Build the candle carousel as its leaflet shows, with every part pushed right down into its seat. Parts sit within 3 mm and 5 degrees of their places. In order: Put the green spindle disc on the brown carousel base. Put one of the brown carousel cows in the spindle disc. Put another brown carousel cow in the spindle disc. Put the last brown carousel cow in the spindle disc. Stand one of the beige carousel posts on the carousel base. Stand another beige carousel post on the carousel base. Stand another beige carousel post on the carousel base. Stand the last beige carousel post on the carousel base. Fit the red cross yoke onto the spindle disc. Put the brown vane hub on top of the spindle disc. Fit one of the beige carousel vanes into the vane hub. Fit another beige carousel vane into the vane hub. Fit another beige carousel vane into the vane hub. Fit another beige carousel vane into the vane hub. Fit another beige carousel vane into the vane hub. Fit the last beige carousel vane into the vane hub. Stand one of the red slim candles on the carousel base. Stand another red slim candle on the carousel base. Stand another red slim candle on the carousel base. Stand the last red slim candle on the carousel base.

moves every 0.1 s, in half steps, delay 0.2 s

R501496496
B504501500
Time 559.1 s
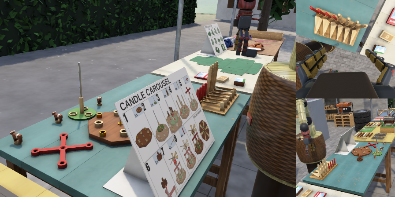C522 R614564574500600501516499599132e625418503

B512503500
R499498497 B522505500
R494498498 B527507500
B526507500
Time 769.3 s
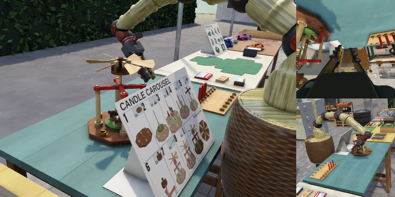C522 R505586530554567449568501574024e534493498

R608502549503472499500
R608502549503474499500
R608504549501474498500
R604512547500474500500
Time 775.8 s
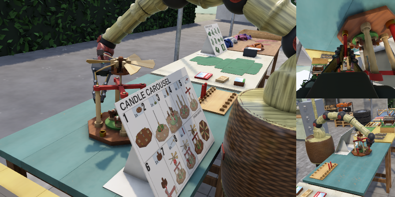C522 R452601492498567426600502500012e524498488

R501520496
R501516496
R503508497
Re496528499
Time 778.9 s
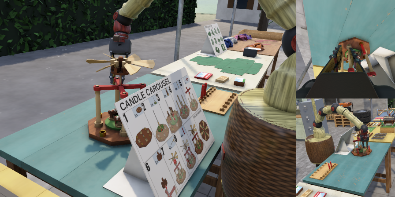C522 R469590522495593463599501489024e540471486

R607500552532508492500
R607500552528510492500
R606502550521510492500
R606500550516508495500
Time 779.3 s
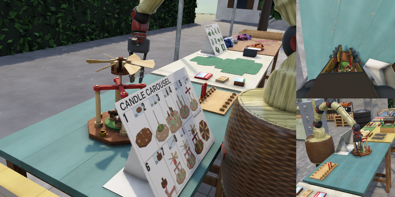C522 R490591533496599487598501483024e551459482

R608500551512508496506
R607498552506510496500
R606500550499510497500
R606502548494510500500
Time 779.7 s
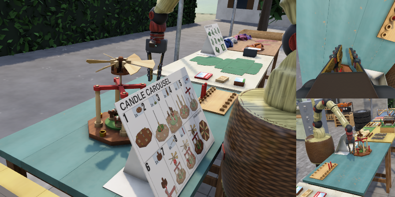C522 R511591544498600499597501476024e561453482

R606502548489510503500
R604500547481510506500
R604500547476508509500
R602500547472508510500
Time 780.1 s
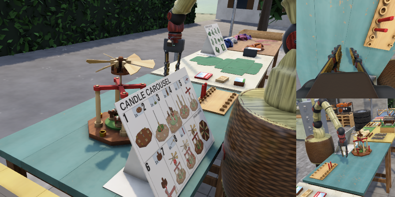C522 R532592555498600495595501469030e572453489

R601500546469510511500
R595498544466510514500
R590498540463510515500
R584498539463508515500
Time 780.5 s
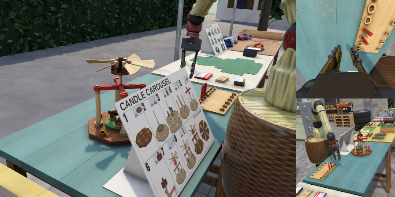C522 R553592565490597476593501463030e584460503

R581500535465508516500
R577502536465508518500
R575502533465508518500
R571508532467506516500
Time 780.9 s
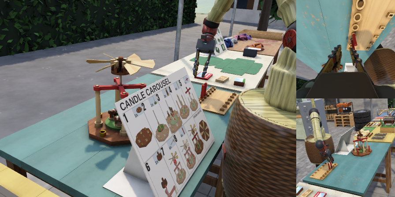C522 R570592574478586454591501458030e596476518

R565512528467506516500
R534526499469506517500
R497540465469508517500
R473538449477506513500
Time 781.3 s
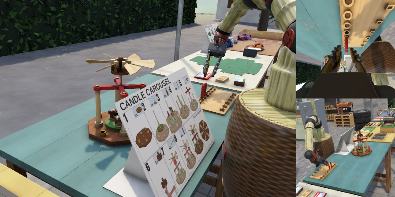C522 R585594582466569437588501453030e608500530

R473528453485504508500
R484512472492502504500
hold
hold
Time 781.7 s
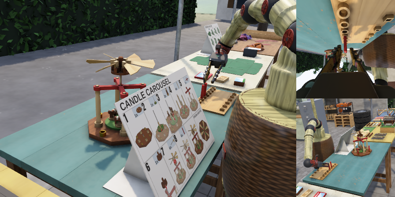C522 R583602575457554428586501450030e610512533

hold
hold
hold
hold
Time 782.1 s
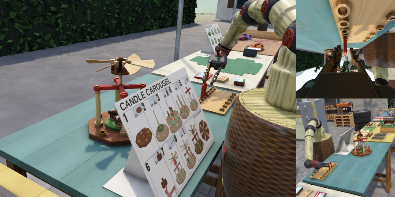C522 R582603574456553427586501449030e610513533

R499496496
hold
Re500528500
hold
hold
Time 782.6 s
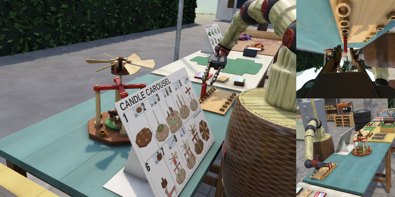C522 R582603574457553427586501449030e610513533

hold
R492508480
R482520465503500499470
R477524456
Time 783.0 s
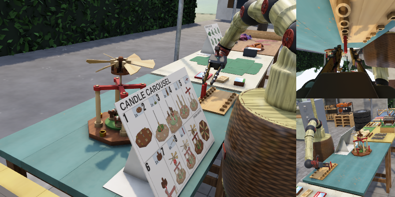C522 R582603573456553427586501449030e610513532

R482516466
R490510480
hold
hold
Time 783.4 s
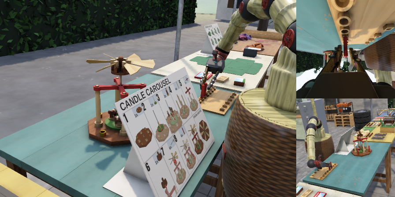C522 R577608567457554428586501449024e607509531

hold
hold
R501470496
R501442496
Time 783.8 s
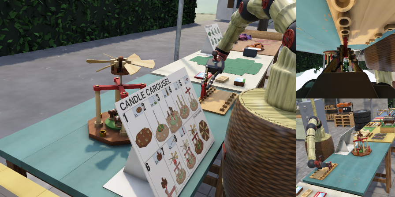C522 R577608566457554428586501449013e607509531

R496410492502502501500
R492396480500504500500
R478392463500506500500
R464404444497506501500
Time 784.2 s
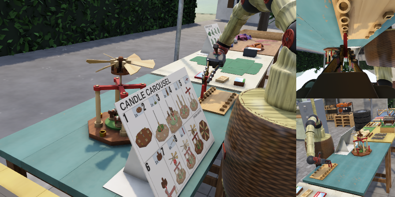C522 R576596565456554428586501448012e607501529

R449430424497506501500
R441456411497506501500
R435482403497506501500
R434498402499506502500
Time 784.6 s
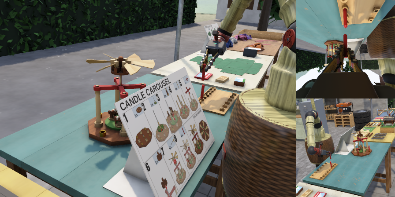C522 R568580553453554430583501444012e605479520

R434510400500506500500
R435514403500506500500
R436516401500506500500
R436516401499506502500
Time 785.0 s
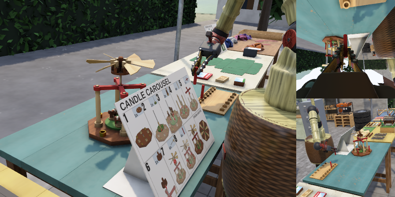C522 R555580534450554432581501441012e599467510

R434516400499506502500
R434518400500506500500
R434518400500506500500
R436516401500506500500
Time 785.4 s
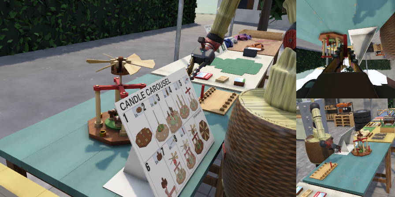C522 R541584514447553434578501438012e592462502

R436516401499506502500
R435516403499506502500
R434518402500508500500
R433520404500508500500
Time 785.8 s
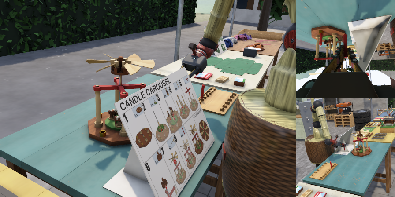C522 R528588494444553436576501435012e584458495

R430520405500508500500
R428522411499506502500
R428524430499506502500
R430528449499506502500
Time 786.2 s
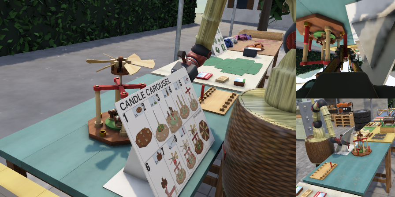C522 R514592475442553439573501431012e574458487

R444526467
R460520476500504500500
R479510487
hold
